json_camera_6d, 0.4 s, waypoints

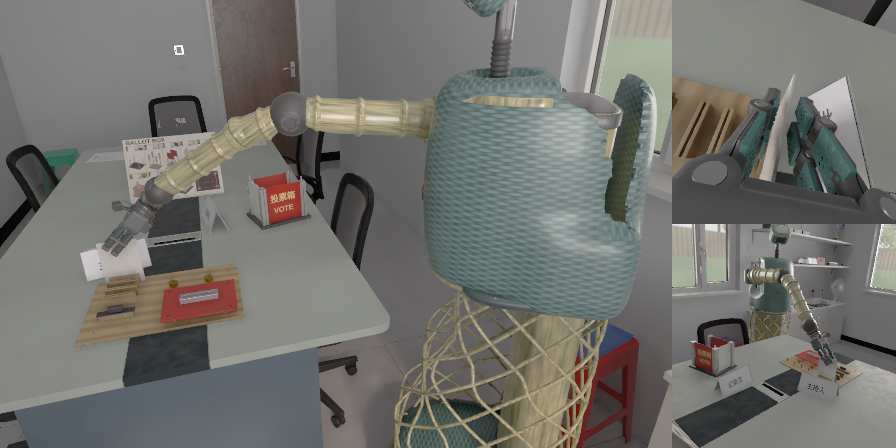R -687 68 1447, -67 73 13, -25 -39 89, 20. Base. Camera 780, -3 -91 -41
{"arm": {"position": [-0.687, 0.068, 1.447], "rotation": [-0.699, -0.559, -0.445, -0.255, -0.387, 0.886], "gripper": 0.020}, "base": [0.000, 0.000, 0.000]}

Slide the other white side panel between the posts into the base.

{"arm": {"position": [-0.687, 0.068, 1.448], "rotation": [-0.699, -0.559, -0.446, -0.255, -0.387, 0.886], "gripper": 0.001}, "base": [0.000, 0.000, 0.000]}
